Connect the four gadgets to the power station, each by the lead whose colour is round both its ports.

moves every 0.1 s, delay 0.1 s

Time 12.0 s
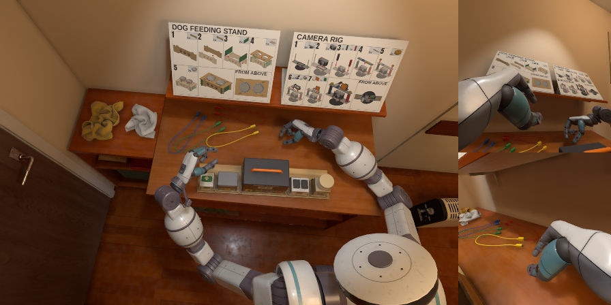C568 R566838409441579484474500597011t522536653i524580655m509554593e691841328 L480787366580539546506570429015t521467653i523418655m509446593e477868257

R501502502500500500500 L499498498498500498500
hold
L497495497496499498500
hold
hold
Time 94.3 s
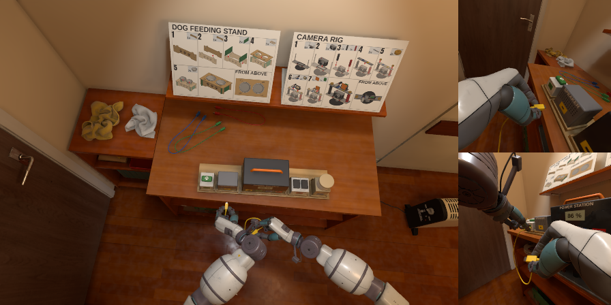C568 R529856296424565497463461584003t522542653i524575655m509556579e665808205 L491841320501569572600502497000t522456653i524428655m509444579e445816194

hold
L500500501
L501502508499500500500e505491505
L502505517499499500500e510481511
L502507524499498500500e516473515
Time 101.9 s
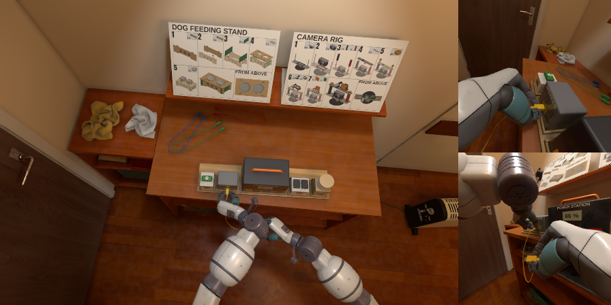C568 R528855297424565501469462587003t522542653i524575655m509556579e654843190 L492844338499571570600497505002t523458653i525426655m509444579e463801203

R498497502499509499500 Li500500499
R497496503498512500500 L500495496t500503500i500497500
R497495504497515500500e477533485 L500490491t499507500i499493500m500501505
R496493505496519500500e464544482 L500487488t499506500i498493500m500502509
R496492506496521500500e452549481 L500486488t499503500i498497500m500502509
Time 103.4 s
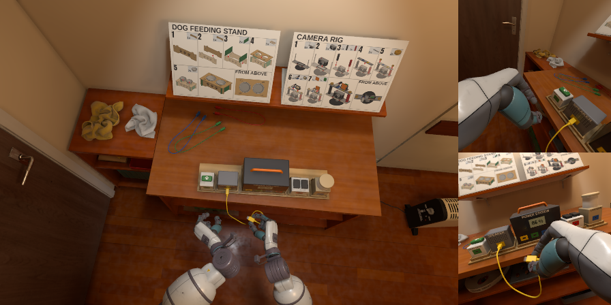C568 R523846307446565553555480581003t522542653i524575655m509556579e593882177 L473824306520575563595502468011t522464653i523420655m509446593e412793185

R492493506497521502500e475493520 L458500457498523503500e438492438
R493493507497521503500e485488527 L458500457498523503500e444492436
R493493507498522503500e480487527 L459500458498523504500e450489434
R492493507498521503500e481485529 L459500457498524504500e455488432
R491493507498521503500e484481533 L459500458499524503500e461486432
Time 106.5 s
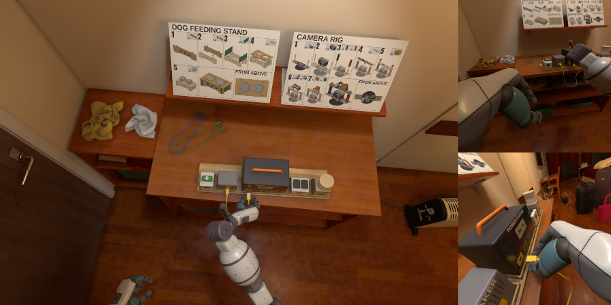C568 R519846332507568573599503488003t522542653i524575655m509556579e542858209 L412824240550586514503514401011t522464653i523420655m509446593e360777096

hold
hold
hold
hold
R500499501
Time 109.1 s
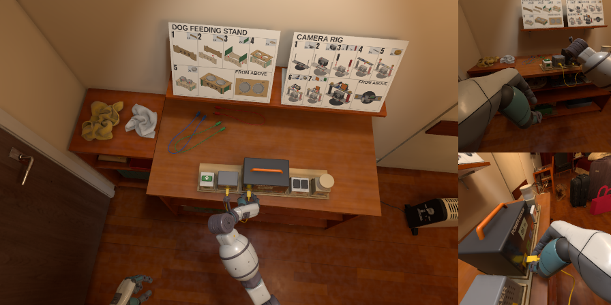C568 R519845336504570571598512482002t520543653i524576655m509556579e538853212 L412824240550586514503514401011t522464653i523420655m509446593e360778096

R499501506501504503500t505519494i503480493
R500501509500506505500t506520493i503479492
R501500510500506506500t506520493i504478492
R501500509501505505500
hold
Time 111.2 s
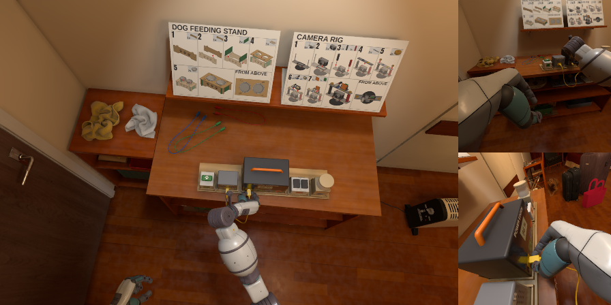C568 R519845339506570571594520473000t513547651i524576655m509556579e535848215 L412824240550586514503514401011t522464653i523420655m509446593e360777096

R499502498500495495500
hold
hold
R499501499t506526490i505472489
Rt502509497i502490497
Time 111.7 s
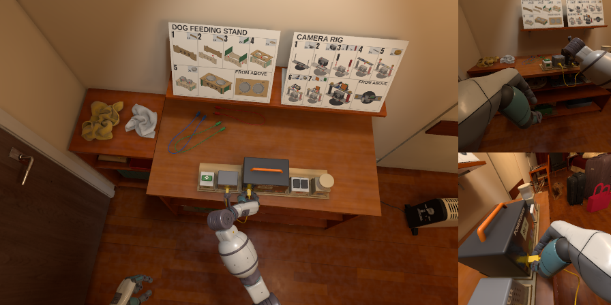C568 R519845338506570572596514478000t516546652i524576655m509556579e537850214 L412824240550586514503514401011t522464653i523420655m509446593e360777096

R499501498t500499500i500501500
hold
R500501499
R500500499500499500500t500500499i500500499
R500499497500497498500t500497500i500502500
R499498494500495495500t502491500i499506499m500499504
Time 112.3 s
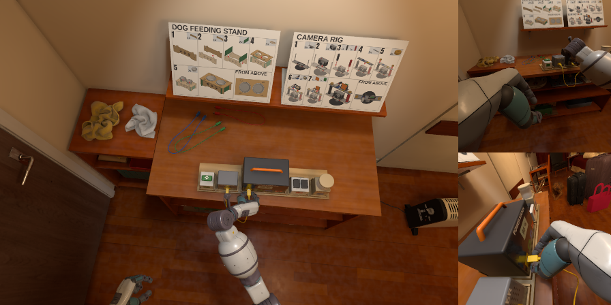C568 R519846338505570571597514479004t516543652i524579655m509556579e537851213 L412824240550586514503514401011t522464653i523420655m509446593e360777096

Rt503490501i498506499m500498508
Rt504493501i499503500m500498509
R500500500t503498501i500499500m499500508
Rm500500503
Ri500498500m500500503
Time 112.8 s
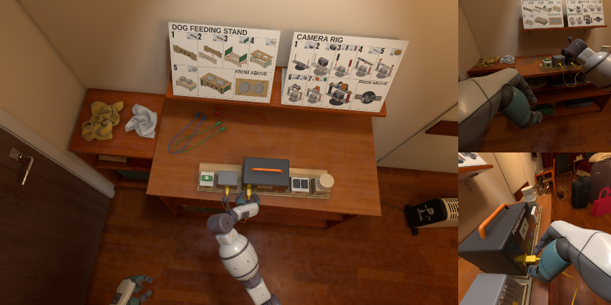C568 R518845336505570572598510483015t520534653i523584655m509554588e539853212 L412824240550586514503514401011t522464653i523420655m509446593e360777096

Rt501500500m500500503
hold
R501502495502497496500t501503500i500498500
R502504488505491491500t500504500i500495500
R502506485506490490500
R501503491504494494500t500504500i501495500
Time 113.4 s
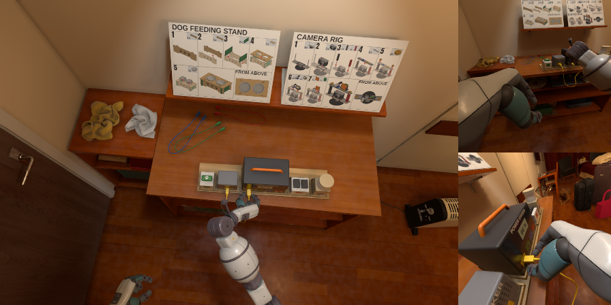C568 R519846334505567574599505488011t521536653i523581655m509554592e542857210 L412825240550586514503514401011t522464653i523420655m509446593e360777096

R500500498502498498500i501495500
Rt500503500i500495500
R500501500t500503500i500495500
Rt500504500i501495500
R500500501500501501500t500504500i501495500
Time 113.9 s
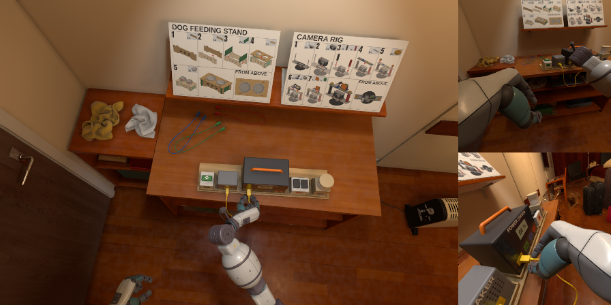C568 R519846332505564577600500494002t521541653i524573655m509554592e546861207 L412825240550586514503514401011t522464653i523420655m509446593e360777096

R500500503500503503500t500504500i501495500
R500500505500505506500t500504500i499500500
R500500506500506507500t500504500
R500500507501505507500t501506498i502492497
R500501508501505506500t503518493i504478492m500500497
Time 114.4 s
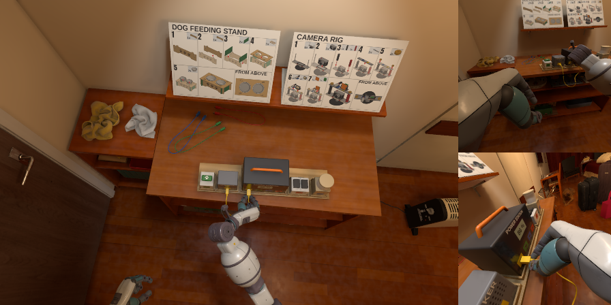C568 R519846333505564576599507488000t521546653i524570655m509554592e542859208 L412824240550586514503514401011t522464653i523420655m509446593e360777096

R501502507500504505500t505528488i507466485m500499496
R500501507500503504500t506531486i507464483m500500496
R500501505500499499500m500500496
R500501501500493492500m500500496e515506500
R499502500499491490500t506531486m500500496
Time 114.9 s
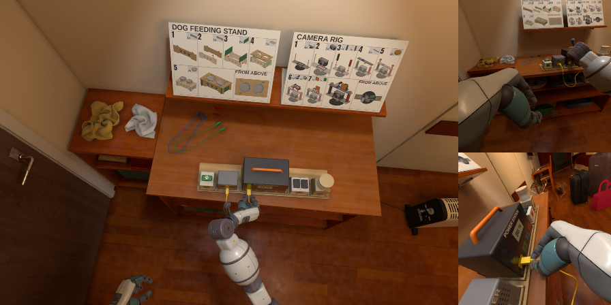C568 R519846333505564576598513482000t519549652i525568655m509554587e540857208 L412824240550586514503514401011t522464653i523420655m509446593e360777096

R499502500500494494500m500500496
R499501501500497498500
Ri507465483m500500496
hold
hold
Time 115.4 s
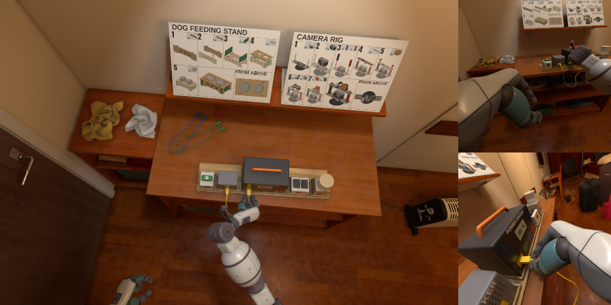C568 R519846333506564576599504490000t521548652i525567655m509554581e544859208 L412824240550586514503514401011t522464653i523420655m509446593e360777096

Rt505533485i507465482m500502499
Rt505532486i507465483m500502499
R499500500t504524491i505475489m500501502 L499499500500499500500
R498500499t502506497i501494496m500498509 L499497499500498500500
Rt501494500i499507499m500500510 L499495499500498500500
Rt500493501i499509500m500500508 L499495498500498500500
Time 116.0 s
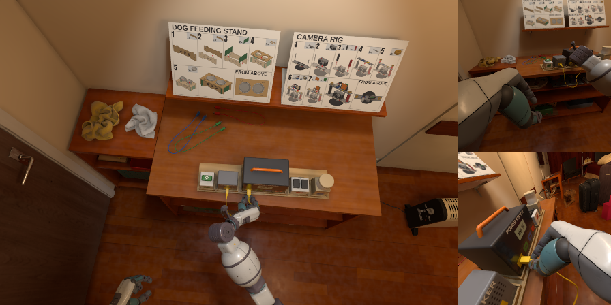C568 R519846333505564576599504490000t522547652i525568655m509554585e544860208 L412824240549586515505514401011t522464653i523420655m509446593e360777095

Rt500493501i499509500m500500506 L499495498500498500500
R500499499t500496501 L499495498500497500500
R500496495t500499500i500501500 L499495498
R500492490 L499495498500498500500
R500488487 L499495498500498500500
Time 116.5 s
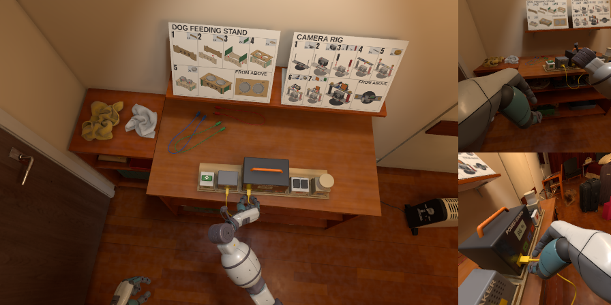C568 R519845331505564577599504491006t521540653i524577655m509554593e544860207 L411821239549586517509514401011t522464653i523420655m509446593e360776093

R500486486i500499500 L499495498500497500500
R499479484 L499495498500497500500
R499471481500499500500 L499495498
R497465477499494500500e504501501 L499495498500498500500
R495466476498487499500 L499494498500497500500
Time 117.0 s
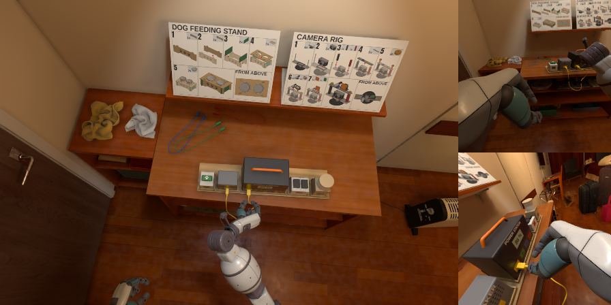C568 R518834323503564577600504492005t521540653i524576655m509554593e544861206 L411818238548586519513514402011t522464653i523420655m509446593e360775091

R494474478497480498500 L500492497500496500500
R493484480497475497500 L499490496500495500500
R493490482497473497500e525514492 L498488496500494500500
R492491482497473497500e526512494 L498487496500494500500
R491491483498473498500e525509496 L498486495500494500500
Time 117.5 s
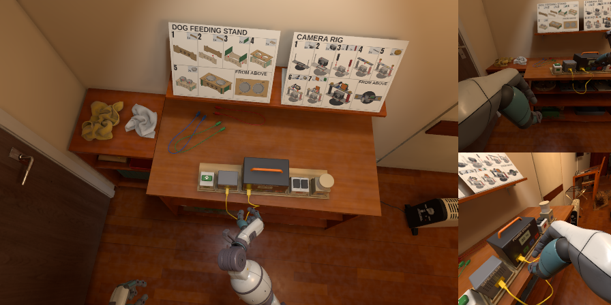C568 R513824312478568569595501530005t521540653i524576655m509554593e552866203 L410814237547586523521514403011t522464653i523420655m509446593e360773088

R491491483498473497500e527507498 L497485494500493500500
R491491483498473497500e538501507 L497483494500492501500
R491491483498473497500e542497511 L497483494500492501500
R492491484498473497500e536497509 L498483494499492500500
R491491484499472497500 L498483494499492500500
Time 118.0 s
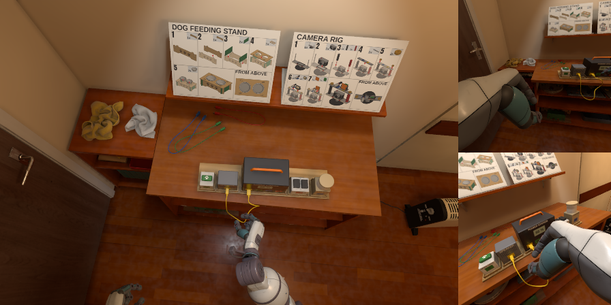C568 R507820302454573551572497569005t521540653i524576655m509554593e568868204 L408806234543586529533514407011t522464653i523420655m509446593e360771084

R490490484499472497500 L497483494500492500500
R489491484499473496500 L497483494500492500500
R489491484500473496500 L497482494500492500500
R489491484500473497500e520493508 L498483494500492500500
R490491484500473497500 L497483494500492500500
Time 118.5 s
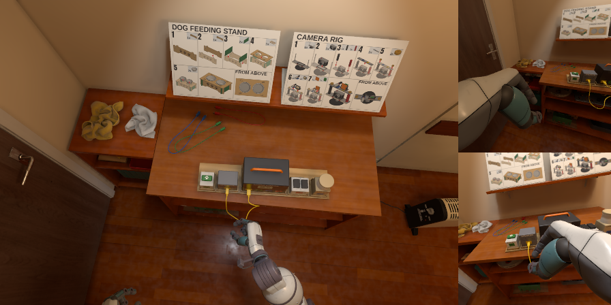C568 R501815293441577525532494595005t521540653i524576655m509554593e579866207 L407797231539586534547514413011t522464653i523420655m509446593e360769081

R489491485501473497500 L498483494500492500500
R488491485501473497500 L497483494500492501500
R488491485501473497500 L497483494499492501500
R488491484501473498500 L498483494499492500500e500492500
R488491484502473498500 L498483494500492500500e500491501
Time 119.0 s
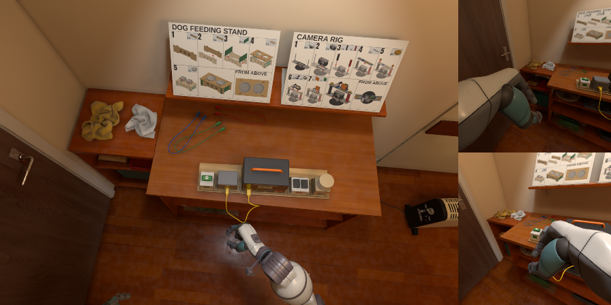C568 R495811283441581499486491599005t521540653i524576655m509554593e586861212 L405788228533586539559514420011t522464653i523420655m509446593e361767079

R488490484502473498500 L498483494500492500500
R487490483502473498500 L497483493500492500500
R487490483503473498500 L497484494500493500500
R487490482503473498500 L497486494500494501500
R487489482503474499500 L498488494500494501500
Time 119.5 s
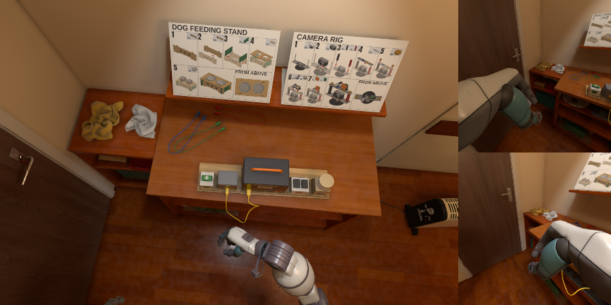C568 R489807274451584477442488581005t521540653i524576655m509554593e587855219 L404780226528586544569514429011t522464653i523420655m509446593e361764079

R487490483502475499500 L499489495500495500500
R488492485502478500500 L499491496500496500500
R491493488502483500500 L499493497500497500500
R495496494501490500500 L499496498
R498498498 L500498498
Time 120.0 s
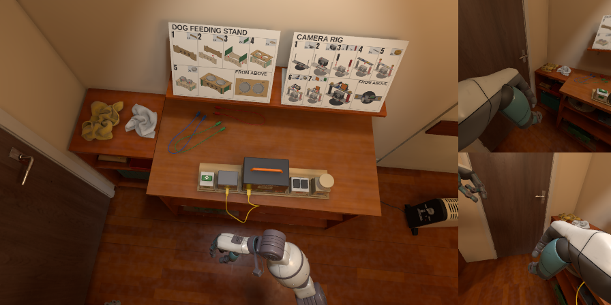C568 R484803266463586465417486554005t521540653i524576655m509554593e582848225 L403775224525586546574514434011t522464653i523420655m509446593e361762080

hold
L500500499
hold
Re505498502
Re521490507
R500499500e535482510
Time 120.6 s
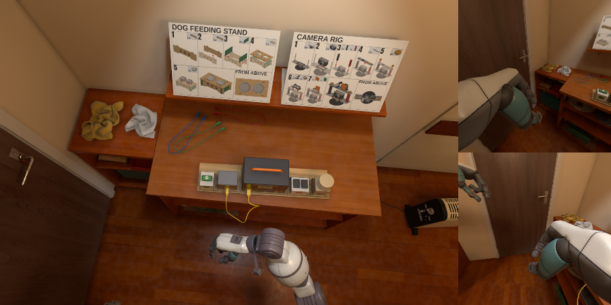C568 R484803266463586464416486552005t521540653i524576655m509554593e582847226 L403775224524586546574514434011t522464653i523420655m509446593e361762080

Re541476511
Re540475511
R500499499e539474510
Re536472509
Re534470508
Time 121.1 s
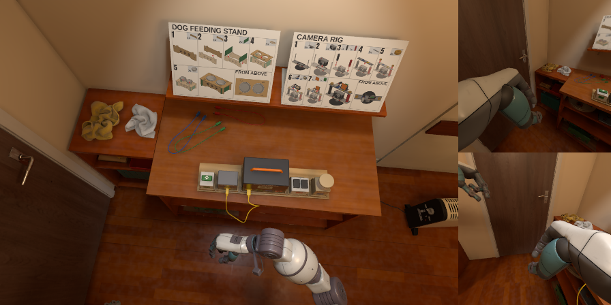C568 R484803266464586464416487552005t521540653i524576655m509554593e600836231 L403775224524586545574514434011t522464653i523420655m509446593e361762080

Re533470507
Re531470506
Re528468506
Re526467505
Re524467504
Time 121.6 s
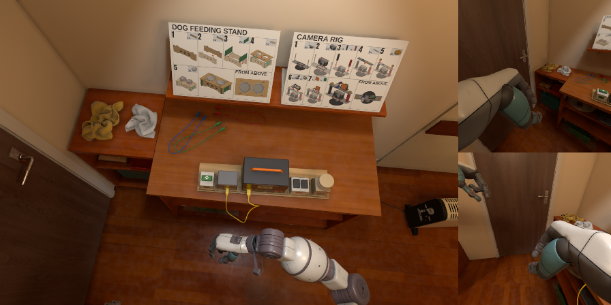C568 R484803266464586464416487552005t521540653i524576655m509554593e618817235 L403775224524586546574514434011t522464653i523420655m509446593e361762080

R500499499e521467504
Re519468503
Re517468503
Re515468502
Re513469502
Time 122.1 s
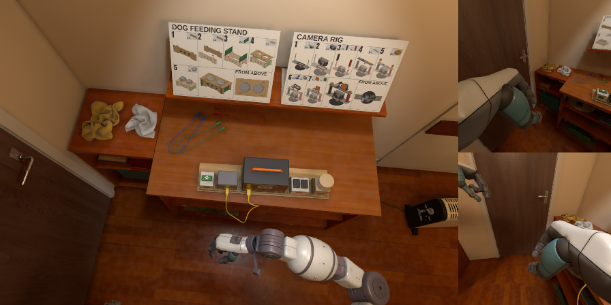C568 R484803266464586464416487553005t521540653i524576655m509554593e627801237 L403775224524586546574514434011t522464653i523420655m509446593e361762080

Re512469501
Re510470501
Re509471500
Re508472500
Re506472500
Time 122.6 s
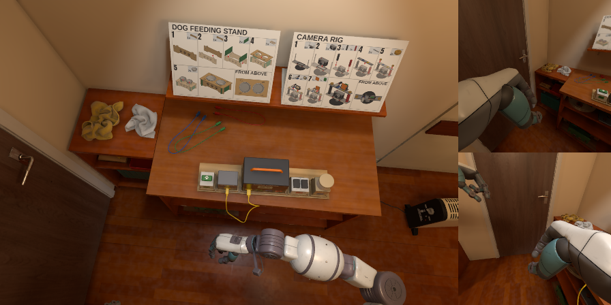C568 R484803266463586464416486553005t521540653i524576655m509554593e632788237 L403775224524586545574514434011t522464653i523420655m509446593e361762080

Re505472500
Re505471499
Re503473499
R499499499e502474499
Re501474499
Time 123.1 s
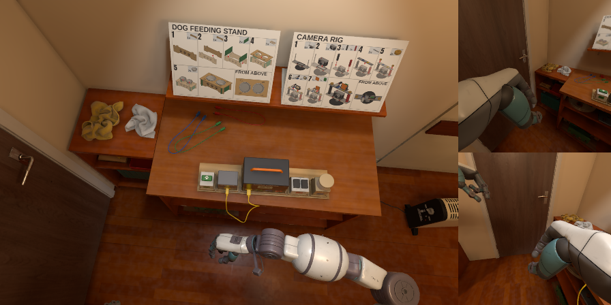C568 R484803266463586464416486553005t521540653i524576655m509554593e635774237 L403775224524586546574514434011t522464653i523420655m509446593e361762080

Re500474499
Re501474498
Re500474498
Re499473498 Le501499500
R500500499500499500500e498474498 Le501499500
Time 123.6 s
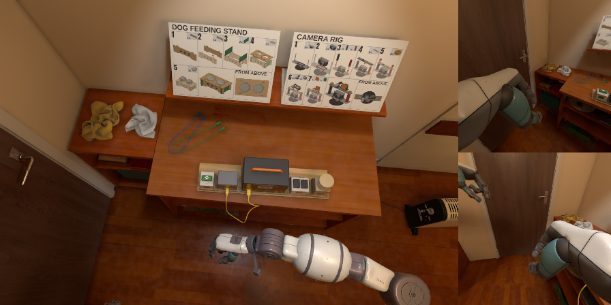C568 R484803266463586464416486553005t521540653i524576655m509554593e635761236 L403775224524586546574514434011t522464653i523420655m509446593e361762080

R500500499e498474497
Re496473497
Re496476497
hold
hold
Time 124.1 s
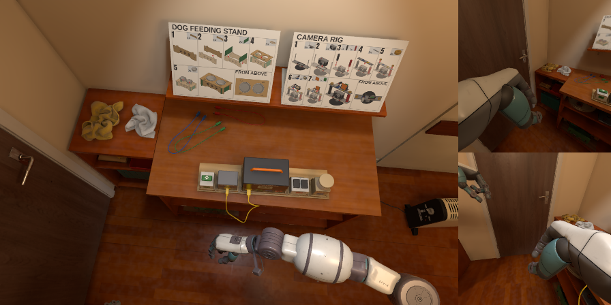C568 R484803266463586464416486552005t521540653i524576655m509554593e633747234 L403775224524586545574514434011t522464653i523420655m509446593e361762080

hold
hold
hold
B503501499
B509504496
B516507491
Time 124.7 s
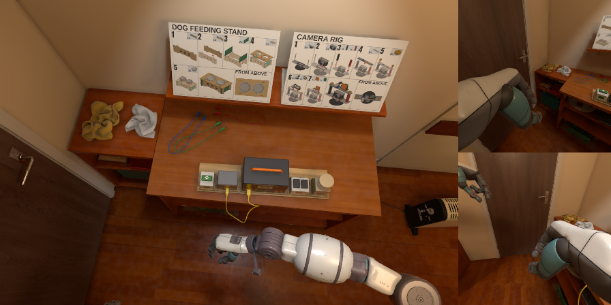C568 R484803266463586464416486552005t521540653i524576655m509554593e633747235 L403775224524586546574514434011t522464653i523420655m509446593e361762080

B523510487
B530512484
B537515481
B544517478
B549519475
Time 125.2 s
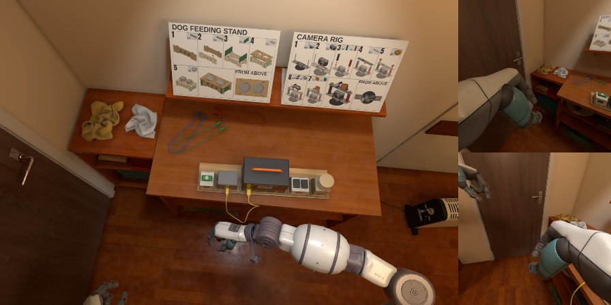C568 R482803279461586466419486557005t521540653i524576655m509554593e630747239 L399775242527586544570514430011t522464653i523420655m509446593e351762098

B554521472
B559523470
B563525468
B566526466
B568527465
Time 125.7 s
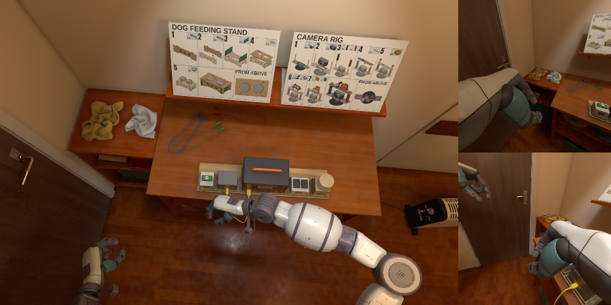C568 R480803309458586471426486566005t521540653i524576655m509554593e622747254 L393775282532586541562514422011t522464653i523420655m509446593e328762147

B571527464
B572527463
B572527463
B572528463
B571528464
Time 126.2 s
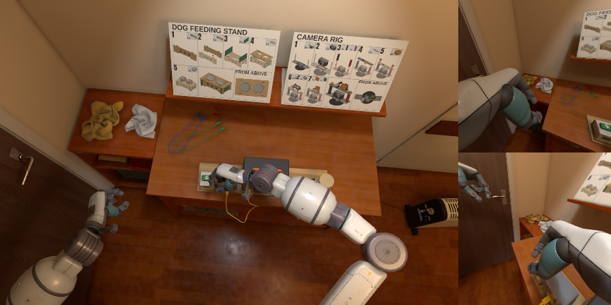C568 R482803340455586476434486574005t521540653i524576655m509554593e617747266 L393775323536586537552514416011t522464653i523420655m509446593e313762191

B569527464
B566526466
B563524468
B559523470
B555521472
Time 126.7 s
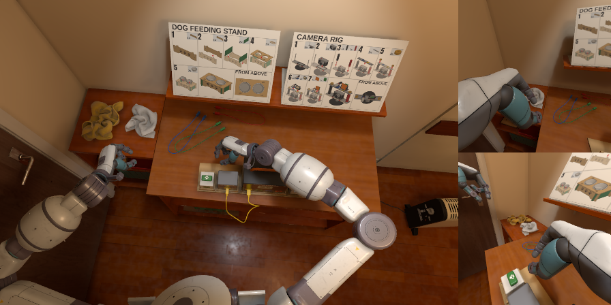C568 R488803374452586482444486582005t521540653i524576655m509554593e612747285 L398775369541586532541514410011t522464653i523420655m509446593e301762254

B550520474
B544518477
B538515481
B531513484
B524510487
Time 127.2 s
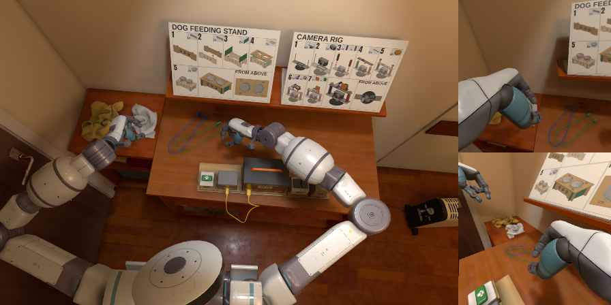C568 R494803392451586485450486586005t521540653i524576655m509554593e611747293 L403776393543586528534514407011t522464653i523420655m509446593e298762283

B517507491
B510504495
hold
hold
hold
